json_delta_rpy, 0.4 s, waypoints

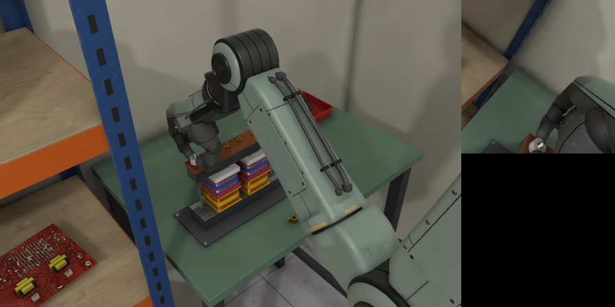R 592 88 951, 0 0 -100, 98 20 0, 6, tips 22 37 128, 24 71 131, 8 54 76, -13 52 68. Base. Camera 2 288 1440, 72 -33 -61, -45 -89 -6

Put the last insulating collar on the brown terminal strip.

{"arm": {"position": {"x": 0.0, "y": 0.0, "z": -0.7}, "grip": 0.13, "thumb": {"thumb_x": 0.0, "thumb_y": -7.7, "thumb_z": 1.0}, "index": {"index_x": -1.1, "index_y": 9.4, "index_z": -1.0}, "middle": {"middle_x": 0.0, "middle_y": -1.0, "middle_z": 4.0}, "ring": {"ring_x": 0.0, "ring_y": -1.0, "ring_z": 3.0}}, "base": {"forward": 0.1, "left": 0.0, "turn_left": 0.0}}
